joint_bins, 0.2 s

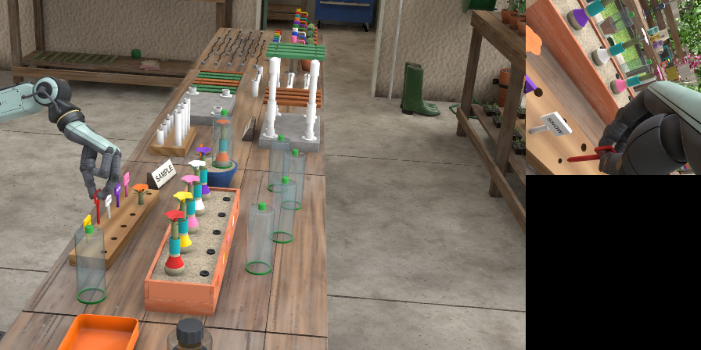R joints -7 -9 118 -25 -67 -6, 535 -37 126, 12 -45 -88, 99 9 8, 1, tips 20 46 148, 31 65 150, 8 67 149, -13 48 76. Torso joints 743. Base. Camera 1270 -1466 817, -22 90 -37, 97 25 5

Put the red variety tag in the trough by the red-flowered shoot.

138 142 139 140 108 106 0 128 128 128 128 128 128 128 128 128 128 128 127 128 128 128 128
